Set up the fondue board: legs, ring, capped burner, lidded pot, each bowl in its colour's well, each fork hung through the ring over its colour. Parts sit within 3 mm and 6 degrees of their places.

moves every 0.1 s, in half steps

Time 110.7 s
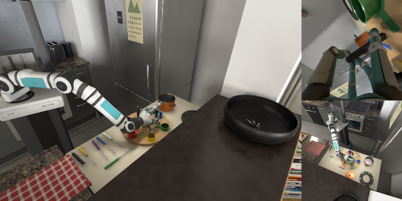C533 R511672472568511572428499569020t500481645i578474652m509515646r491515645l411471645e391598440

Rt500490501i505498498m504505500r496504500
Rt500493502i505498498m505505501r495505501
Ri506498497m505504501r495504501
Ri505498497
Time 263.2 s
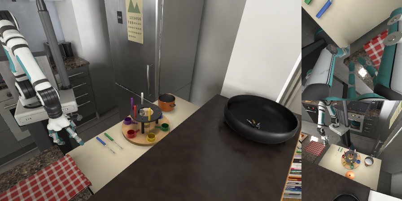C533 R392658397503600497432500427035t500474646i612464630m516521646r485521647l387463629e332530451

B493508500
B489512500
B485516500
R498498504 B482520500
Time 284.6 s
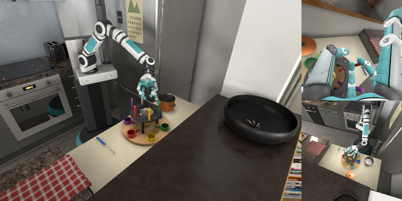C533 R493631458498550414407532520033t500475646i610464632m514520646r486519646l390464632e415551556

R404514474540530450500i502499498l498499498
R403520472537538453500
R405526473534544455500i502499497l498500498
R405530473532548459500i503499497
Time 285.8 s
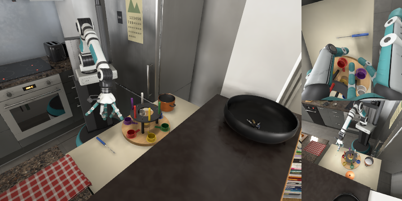C533 R433660442497596472528528592037t500474646i611464631m515521646r485521646l387464629e391548537

R425590479527554480500
R431598481525548484500
R448600486522536489500
R467594492517524493500
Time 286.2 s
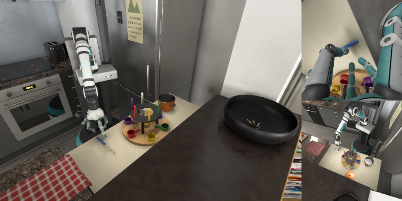C533 R418681438503600492561505579037t500474646i611464631m515521646r485521646l387464629e388560521

R483568497510512497500
R493540500504504499500
R498516501
hold
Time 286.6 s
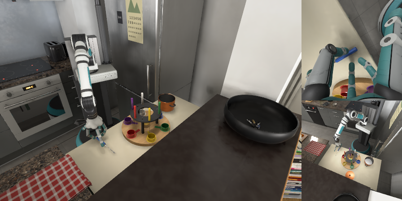C533 R416692437504600497566499575037t500474646i611464631m515521646r485521646l387464629e388567516

R498498501
hold
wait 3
R501498502
hold
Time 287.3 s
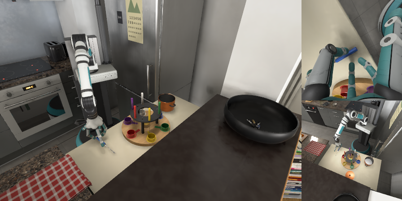C533 R417692437504600497566500575037t500474646i611464631m515521646r485521646l387464629e388567516

hold
hold
R498504501t500502500m499498500r502498500
R498508501t500504500m498497500r503496500
R498510501
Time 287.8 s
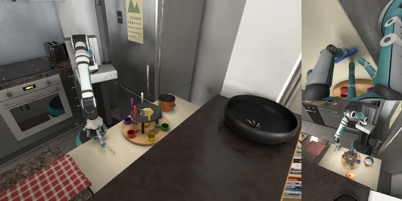C533 R417694437504600497566500575032t500476646i611464631m514520646r486519646l387464629e388568515

R498512501t500504500m497497500r503496500
R498518501t500504500m497497500r503496500
R498524501m498497500r503496500
R498518501t500504501m498496500r503496500
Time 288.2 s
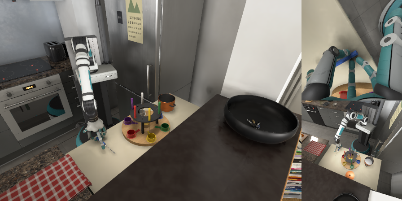C533 R417699437504600497566500575022t500481646i611464631m512516646r490515647l387464629e389570514

R498508501t500504501m498496500r503496500
Rt500504500m497496500r503496500
Rt500505500m497496500r503496500
Rt500505500m497496500r503495500
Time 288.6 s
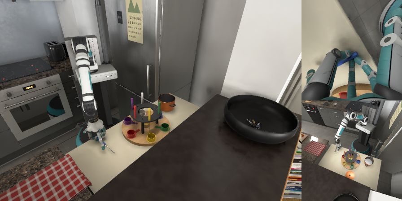C533 R417699437504600497566500575013t500485647i611464631m509512647r492511648l387464629e389571513

Rt500500499m497496500r500499499
Rt500505497i501500499m498497498r503495497
Rt500515491i499501501m493491493r508488492l504501504
R498496501t500523485i496501504m490486488r512483487l506502505
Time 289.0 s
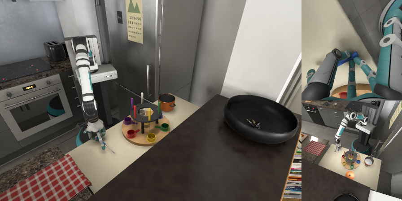C533 R417699437504600497566500575010t500486646i610465632m507510646r494510647l389464631e389571513

R498490501t500525483i494502505m489483486r513481485l506502505
R498478501t500523484i494502505m489484487l506502505
R498464501i494502504m490484488l506502505
R500438503496500501500i495502504r511481486l506502505
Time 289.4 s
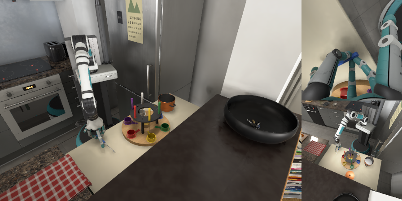C533 R416693437504600496566500575008t500487646i602467638m507510645r494510646l396466637e388568515

R501414504493498500500i496501503l506502504
R509394508488492501500i495502503l506502504
R516384511485486503500i499500501
R526382515483480507500i499500500l505501503
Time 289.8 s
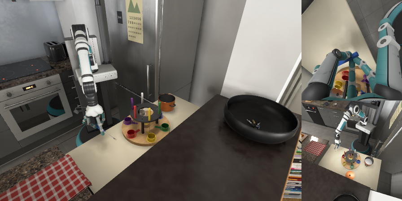C533 R419670439503599486559509580008t500487646i599468641m507510645r494510646l403469641e387555526

R533386521483474510500i498501501l504501502
R543392525482466516500
R551396529478460521500i496501502l502501501
R561402535477456527500i496501502l503501501
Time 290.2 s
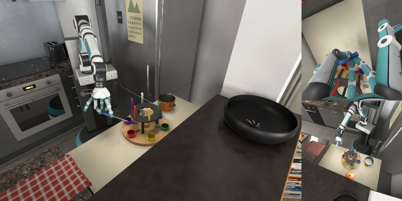C533 R430646444495595471533529590008t500487646i595469642m507510645r494510646l406470643e387544542

R566410539478452531500
R570420541476450535500i496501502m491484488l503501501
R574430543475450536500
R575442544475450536500i497501501r510480486l502501501
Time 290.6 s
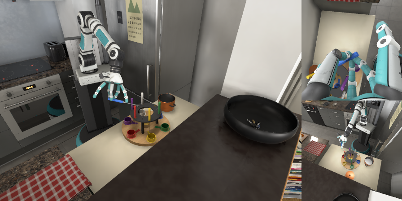C533 R446629453486585450487549586008t500487646i591470644m507510645r494510646l410471644e391539554

R574450543474450539500
R574456543472452540500
R572462544471454539500
R575470544471454539500
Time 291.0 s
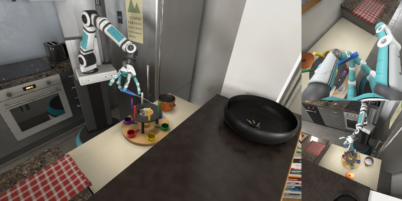C533 R463619462485567428443554562008t500487646i590471645m507510645r494510646l411471645e395538561

R575474544470456540500
R575480544467456539500
R575484544466456538500
R575488544464458539500
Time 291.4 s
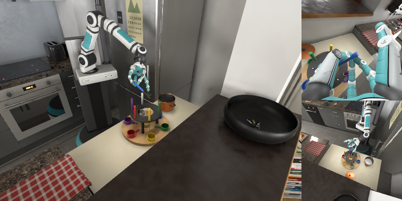C533 R481615471495543410413542525008t500487646i590471645m507510645r494510646l411471645e402539566

R575492544464460539500
R579498546463458537500
R578504545462458536500
R572514541462462533500
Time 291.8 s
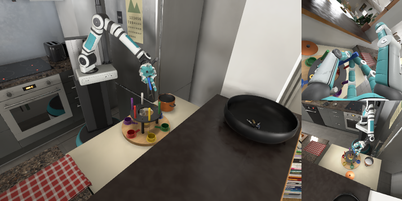C533 R500615481516517403402516487008t500487646i590471645m507510645r494510646l411471645e410543568

R563520535469468528500i499500501m492483488r509480485
R541524525480478520500
R519522513488486511500
R505510506
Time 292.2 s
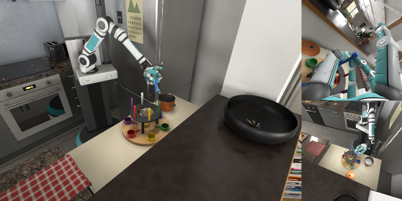C533 R509620485528507404404500471008t500487646i589471645m507510645r494509646l411471645e417548568

R498502501
hold
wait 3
R496496501
R493496500
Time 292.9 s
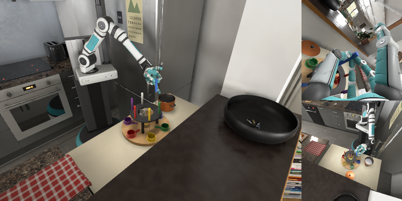C533 R509620485529507404404500471008t500487646i589471646m507510645r494509646l411471645e417548568

Rr508479486
hold
hold
R497500502
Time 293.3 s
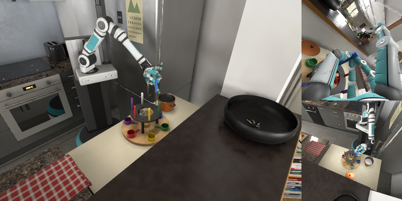C533 R508620485528507404404500471008t500487646i589471646m507510645r494509646l411471645e417548568

R492502503
R491502504
R492502503
R497502502
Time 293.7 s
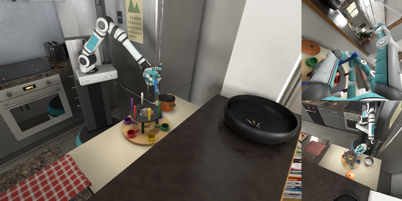C533 R507621486528507404404500471008t500487646i589471646m507510645r494509646l411471645e417548568

R498506501
R496508501
R496506501
R497498500500500500500
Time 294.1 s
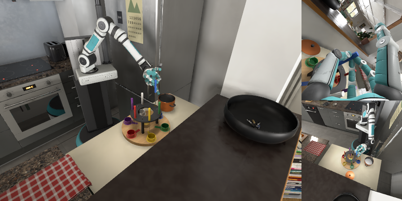C533 R507622486528506404404500472008t500487646i589471646m507510645r494509646l411471645e418549568

hold
hold
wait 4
R496496501
R494494502
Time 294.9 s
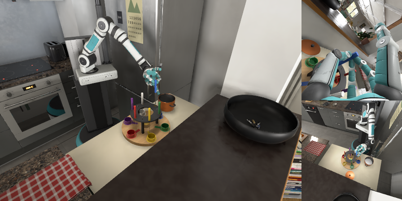C533 R507621486528507404404500472008t500487646i589471646m507510645r494509646l411471645e417548568

R494494502
hold
R496500501m493483488r507478485
R496506501
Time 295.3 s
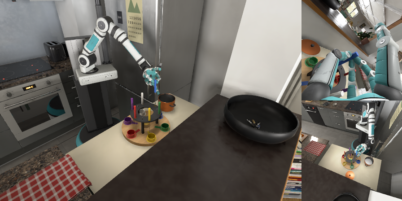C533 R507622486528507404404500472008t500487646i589471646m507509645r494509646l411471645e417548568

R496510501
R498506501
hold
hold
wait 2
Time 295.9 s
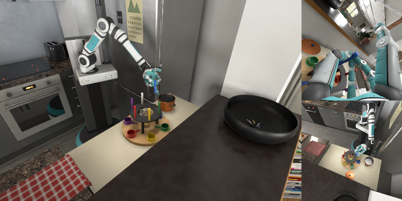C533 R507623486528507404404500472008t500486646i589471646m507509645r493509646l411471645e418549568

R496504501
R496512501
R499518498501500502500
R502526499502500503500
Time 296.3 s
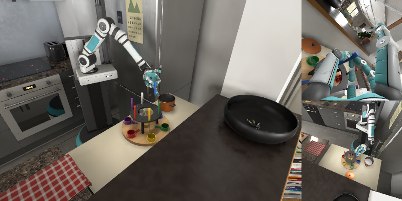C533 R507626486528507404404500471008t500486646i589471646m507509645r493509646l411471645e419550567

R500548500m494483489
R498568501
R497578500
R497576500
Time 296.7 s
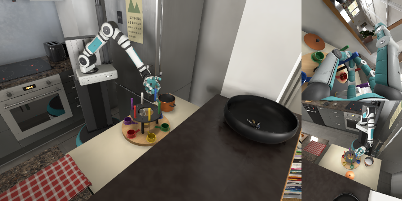C533 R507640485528508404404499472008t500486646i589471646m507509645r494509646l411471645e426557565

R496556501
R496532501
R497512502
hold
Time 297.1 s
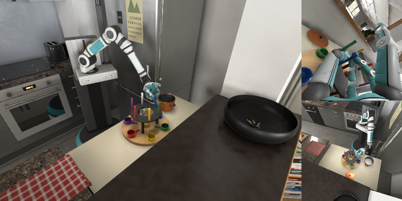C533 R507649485528508404404499472008t500486646i589471646m507509645r494509646l411471645e431562564

hold
hold
hold
R497496500t499518489m495488493r505483490
Rt500507497m499496498r502494497
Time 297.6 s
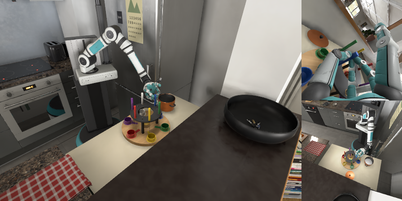C533 R507649485528508404404499472009t500486646i589471646m507510646r493509646l411471645e431562564

Rt500499500m501500500r500501500
hold
Rt500500499m500500499r499500500
Rt500500499m501501499r499500499
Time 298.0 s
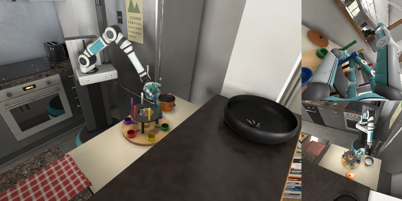C533 R507649485528508404404499472012t500484647i589471646m508511646r493511647l411471645e431562564

Rt500498499m502502499r498502499
R498494501t500494499i508498496m505506500r494508499l492497496
R498482501t500489499i513496492m507509501r492511500l485495491
R497468502t500489501i513496492m507511502r492511501l482494489
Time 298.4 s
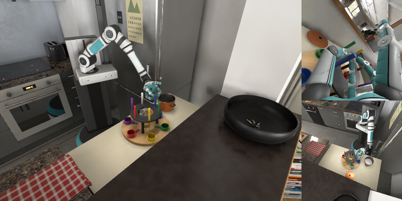C533 R508646485528508404404499471030t500475646i597468641m513517645r487518646l401468640e430561564

R494450505502502496500t500489501i513496491m507511501r493510501l486495490
R493438510504506489500t500490501i512496491m507510501r493509501l490497492
R488444524514514475500t500489500i509497492m507510500r493509500
R483456537524520462500t500489500m507510500r493509500
